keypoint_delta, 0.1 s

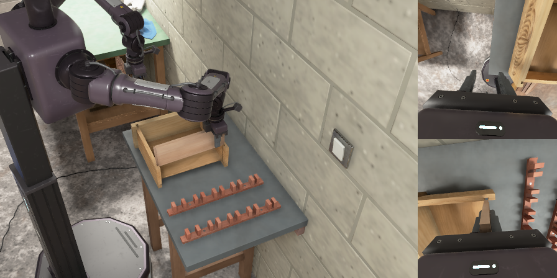R 30 1161 1267, 4 100 2, 41 0 -91, 12. L -280 1090 1522, 0 100 0, 41 0 -91, 50. Base. Camera 1286, 0 67 74, 100 0 0

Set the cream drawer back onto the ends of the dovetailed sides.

R500502499504500489494500511 L500500500 B500500500
